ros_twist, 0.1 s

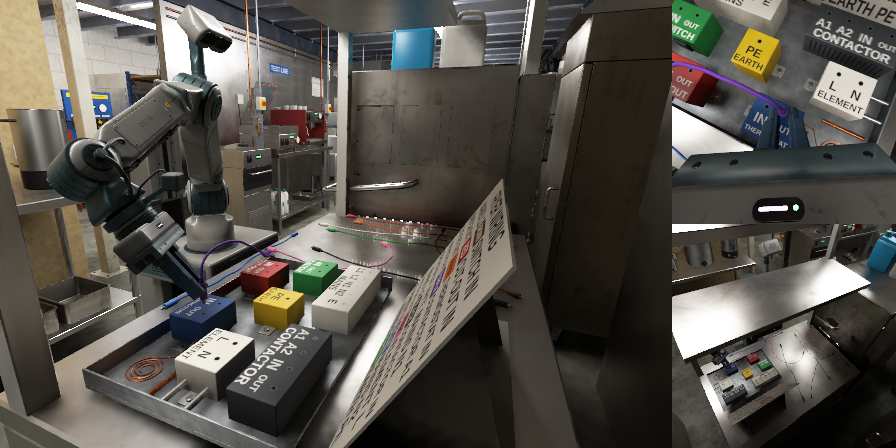R 460 -457 105, 50 30 -81, 51 -86 1, 11. Base. Camera 865 -839 356, -39 88 -28, 91 41 1

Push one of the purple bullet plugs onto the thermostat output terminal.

twist: {linear: {x: 0.016, y: -0.014, z: -0.060}, angular: {x: 0.00, y: 0.00, z: 0.00}}
gripper: {position: 0.000}
cmd_vel: {linear: {x: 0.000, y: 0.000}, angular: {z: 0.00}}
